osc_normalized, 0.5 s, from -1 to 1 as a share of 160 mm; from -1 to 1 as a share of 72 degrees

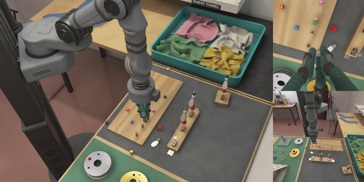R 359 -296 927, 0 -1 -100, 98 19 0, 12. Base. Camera 185 -996 1908, 14 64 -75, 95 -31 -9

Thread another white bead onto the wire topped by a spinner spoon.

[0.241, -0.052, 0.098, -0.028, -0.028, -0.001, 0.89, 0.000, 0.000, 0.000]
